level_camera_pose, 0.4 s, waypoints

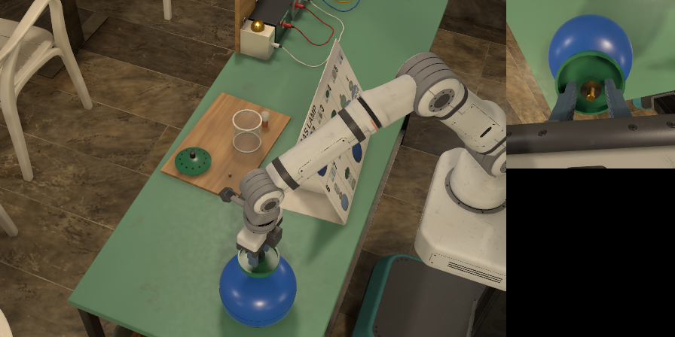R 29 1209 776, 0 100 1, 53 0 85, 36. Base. Camera 1414, 1 76 64, 100 -1 0
R507802444500600501553500585036 B500500500

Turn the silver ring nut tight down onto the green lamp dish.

R507802444499600500507500600017
